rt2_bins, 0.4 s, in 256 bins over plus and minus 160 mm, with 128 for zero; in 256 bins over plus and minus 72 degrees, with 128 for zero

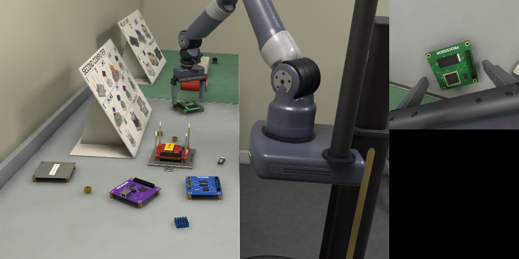R 400 -336 46, -1 0 -100, 79 61 0, 110. Base. Camera 263 1322 605, 6 -92 -38, -100 -8 4

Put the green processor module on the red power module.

0 127 129 111 128 128 129 1 128 128 128
